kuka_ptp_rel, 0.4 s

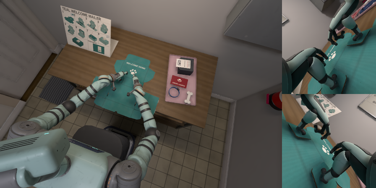R joints 40 20 -39 73 28 -38 32, 607 -47 825, 33 17 -93, 82 43 38, 36, tips 11 7 95, 12 74 97, 5 36 62. L joints 36 12 -26 72 32 -41 15, 609 47 826, 33 -18 -93, -82 44 -37, 36, tips 11 -7 95, 13 -74 97, 5 -37 62. Torso joints 282. Base. Camera 201 -231 1797, 31 10 -95, 33 -94 1

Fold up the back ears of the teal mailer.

R: PTP_REL {A1 0.18, A2 3.11, A3 1.01, A4 6.31, A5 4.21, A6 -5.54, A7 0.87}
R: GRIP(38.4)
R: SET_thumb({thumb_x 0.3, thumb_y -1.4, thumb_z 0.2})
L: PTP_REL {A1 -0.22, A2 2.14, A3 1.26, A4 6.23, A5 3.14, A6 -6.32, A7 1.78}
L: GRIP(39.5)
L: SET_thumb({thumb_x 1.9, thumb_y 2.0, thumb_z 0.5})
